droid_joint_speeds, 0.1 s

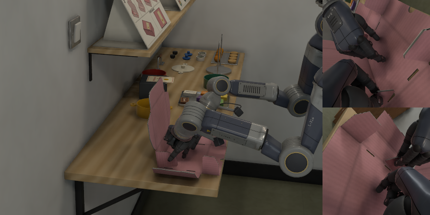R joints 12 19 -35 83 33 -65 -60, 499 -18 16, 27 -6 -96, 27 96 1, 39, tips 11 10 123, 14 84 125, 6 44 73, -10 41 64, -22 39 58. L joints 6 22 -8 80 41 -78 -98, 538 101 44, 44 0 -90, 1 100 0, 0, tips 13 -44 123, 16 -55 125, 6 -46 63, -11 -42 56, -22 -41 51. Torso joints 598. Base. Camera 269 1590 799, 19 -91 -36, -98 -21 2

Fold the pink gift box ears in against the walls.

[0.00, 0.01, 0.00, -0.02, 0.01, 0.00, 0.00, 0.59, 0.000, 0.000, 0.000, 0.000, 0.000, 0.000, 0.000, 0.000, 0.000, 0.000, 0.000, 0.000, 0.000, 0.000, 0.000, 0.02, -0.10, 0.01, -0.13, 0.03, 0.16, -0.17, 0.99, 0.000, 0.000, 0.000, 0.000, 0.000, 0.000, 0.000, 0.000, 0.000, 0.000, 0.000, 0.000, 0.000, 0.000, 0.000, 0.000, 0.000, 0.000, 0.00]
